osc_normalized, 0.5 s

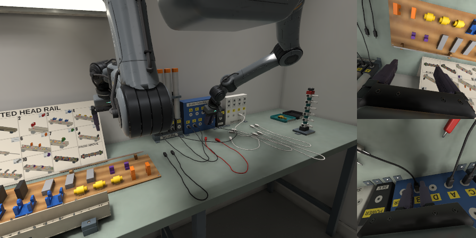R 469 -264 62, 44 0 -90, 0 100 -1, 20. L 314 290 203, 25 0 -97, 0 100 0, 94. Base. Camera -411 326 428, 87 -39 -31, -42 -91 -5

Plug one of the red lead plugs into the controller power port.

[-0.104, 0.034, 0.117, 0.003, -0.003, -0.070, 0.58, 0.000, 0.000, 0.000, 0.000, 0.000, 0.000, -1.00, 0.000, 0.000, 0.000]
